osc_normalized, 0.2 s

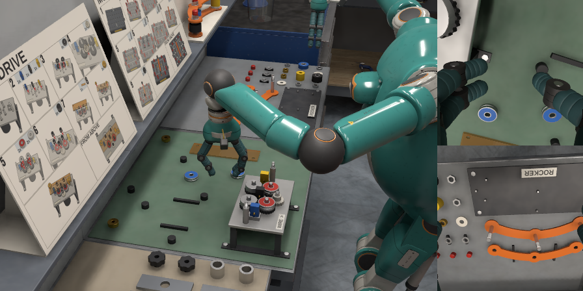R 321 -296 253, 0 0 -100, -1 100 0, 126, tips 0 -75 146, 12 74 147, -12 74 147. L 483 324 111, -5 -1 -100, 97 25 -5, 42, tips 0 30 145, 12 -29 147, -12 -29 147. Base. Camera 216 1522 919, 20 -83 -52, -97 -23 0

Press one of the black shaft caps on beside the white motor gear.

[0.000, 0.000, 0.000, 0.000, 0.000, 0.000, -1.00, 0.000, 0.000, 0.000, 0.000, 0.000, 0.000, 0.000, 0.000, 0.000, 0.197, -0.054, -0.200, -0.002, 0.013, -0.046, 0.34, 0.000, 0.000, 0.000, 0.000, 0.000, 0.000, 0.000, 0.000, 0.000, 0.000, 0.000, 0.000]
